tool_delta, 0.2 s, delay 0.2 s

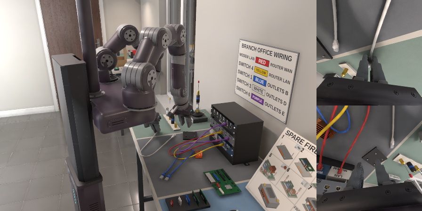R 137 613 1247, 20 94 28, -81 0 59, 32. L -22 706 1356, 31 91 27, -90 19 40, 12. Base. Camera 735, -1 38 93, 100 2 0

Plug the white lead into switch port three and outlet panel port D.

R518561507500499500500 L499503498533500487488 B500500500
